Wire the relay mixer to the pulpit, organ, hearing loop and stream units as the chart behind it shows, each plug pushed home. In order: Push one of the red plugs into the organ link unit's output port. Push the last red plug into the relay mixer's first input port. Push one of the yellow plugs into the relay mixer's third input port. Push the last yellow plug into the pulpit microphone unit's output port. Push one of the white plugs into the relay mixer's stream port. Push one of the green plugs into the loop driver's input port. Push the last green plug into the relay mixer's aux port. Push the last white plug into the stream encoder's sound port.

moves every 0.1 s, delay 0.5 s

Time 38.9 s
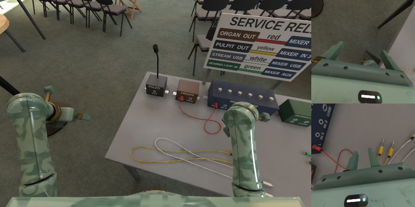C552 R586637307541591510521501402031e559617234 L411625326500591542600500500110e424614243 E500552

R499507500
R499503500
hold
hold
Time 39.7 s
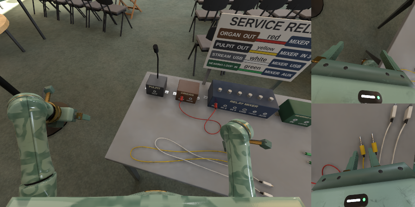C552 R588649295542591498493500400031e558616227 L411625326500591542600500500110e424614243 E500552

R502504501
R502505501499501500500
R501505501
R500505501
R500505500
R500505499
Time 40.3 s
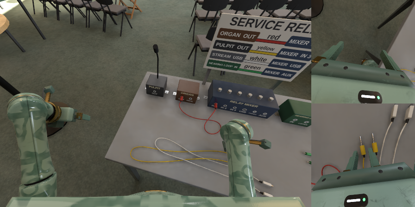C552 R588650296542591498493500400031e559616227 L411625326500591542600500500110e424614243 E500552

R500506499
R500506500
R501505500
R500505500
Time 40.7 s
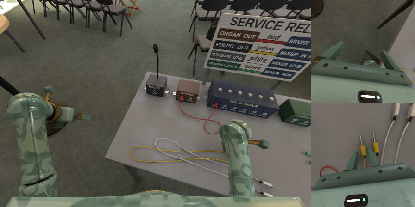C552 R588652296542591496492499400031e560616227 L411625326500591542600500500110e424614243 E500552

R500500500
hold
hold
hold
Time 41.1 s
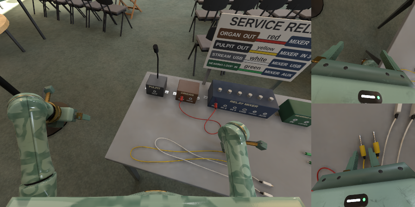C552 R588655296542591496492500400031e561616227 L411625326500591542600500500110e424614243 E500552

hold
hold
R500500499500500500469
hold
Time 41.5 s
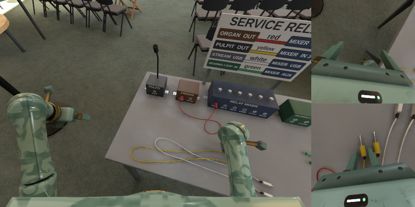C552 R588655296542591496492500400031e561616227 L411625326500591542600500500110e424614243 E500552

R500499499
hold
hold
hold
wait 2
